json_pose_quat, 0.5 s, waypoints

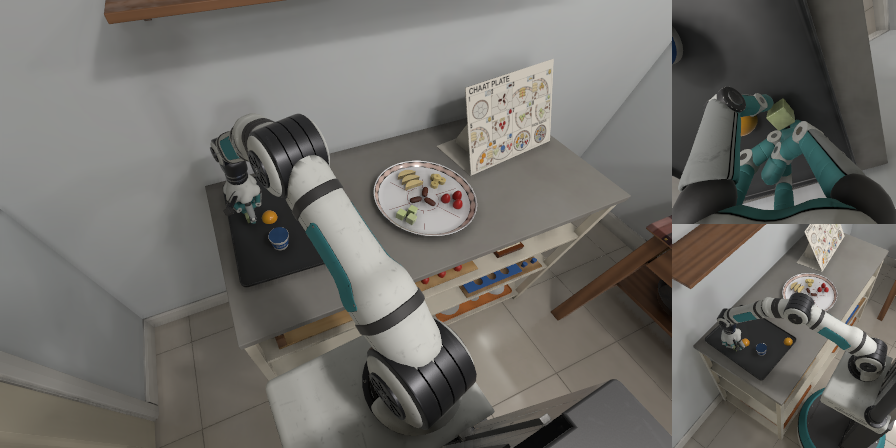R 711 128 867, 0 0 -100, 100 4 0, 29, tips 0 -35 147, -20 7 92, 10 13 147, -10 14 147, 13 4 120. Base. Camera 11 156 1639, 55 -26 -79, -43 -90 0
{"arm": {"position": [0.711, 0.128, 0.867], "rotation": [0.001, -0.693, -0.721, -0.001], "gripper": 0.029, "thumb": [0.000, -0.035, 0.147], "index": [-0.020, 0.007, 0.092], "middle": [0.010, 0.013, 0.147], "ring": [-0.010, 0.014, 0.147], "little": [0.013, 0.004, 0.120]}, "base": [0.000, 0.000, 0.000]}

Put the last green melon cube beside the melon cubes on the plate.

{"arm": {"gripper": 0.003, "thumb": [0.000, -0.021, 0.145], "index": [-0.020, 0.007, 0.093], "middle": [0.003, 0.004, 0.146], "ring": [-0.003, 0.003, 0.145], "little": [0.016, 0.005, 0.117]}}
